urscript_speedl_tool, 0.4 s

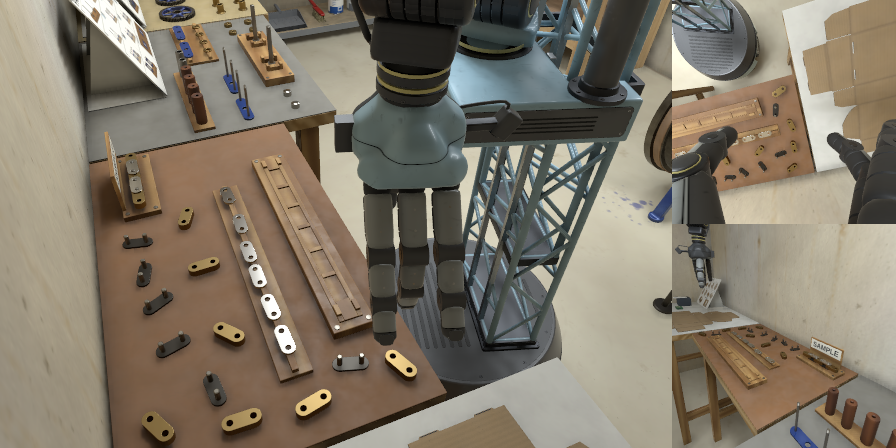R 62 393 404, 0 100 0, 7 0 -100, 122, tips 0 -75 176, 30 124 158, 0 70 178, -30 124 158. Camera 672, 0 67 74, 100 1 0

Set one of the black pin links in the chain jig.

speedl(in_tool([-0.070, -0.010, 0.118, 0.01, 0.01, -0.02]), a=5)
rq_move(96)
set_thumb([0.000, 0.021, 0.001])
set_index([0.000, 0.000, 0.000])
set_middle([0.000, -0.035, 0.001])
set_ring([0.000, 0.000, 0.000])
